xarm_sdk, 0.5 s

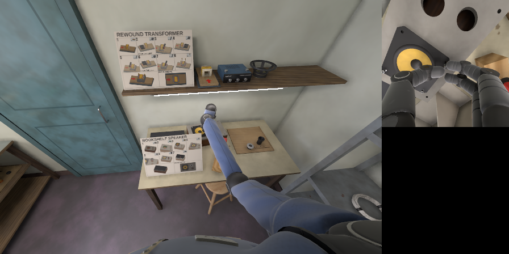R 876 -220 903, 1 1 -100, -76 -65 -1, 0, tips 0 -13 159, 15 11 160, -15 9 160. Base. Head -5 45. Camera 139 -12 1752, 70 -7 -71, -10 -100 0
arm.set_servo_cartesian([875.7, -220.3, 903.3, -179.4, -0.2, -49.6])
arm.set_gripper_position(3)
arm.move_thumb(0.0, -12.9, 158.9)
arm.move_index(15.2, 11.2, 160.4)
arm.move_middle(-15.2, 8.9, 159.8)
base.move(0.0, 0.0, 0.0)
head.move(-5.5, 45.2)

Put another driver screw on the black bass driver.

arm.set_servo_cartesian([878.9, -226.2, 900.0, -179.3, -0.2, -49.7])
arm.set_gripper_position(1)
arm.move_thumb(0.0, -12.1, 158.7)
arm.move_index(15.2, 9.8, 159.9)
arm.move_middle(-15.2, 8.8, 159.9)
